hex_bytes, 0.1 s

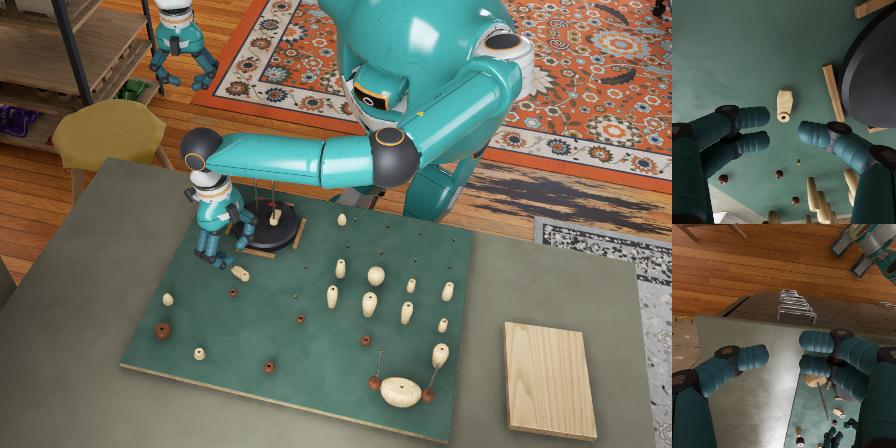R -262 797 1064, 0 100 0, 100 0 -5, 24, tips 0 -21 130, 12 20 130, -12 20 131. L -141 926 733, 16 98 -13, 64 0 77, 22, tips 0 20 129, 12 -19 131, -12 -19 131. Base. Camera 990, 4 75 66, 100 -5 0

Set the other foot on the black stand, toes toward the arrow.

800800800800800800CF38008008008008008008008008007F7803859800800800D44800800800800800800800800800800800800
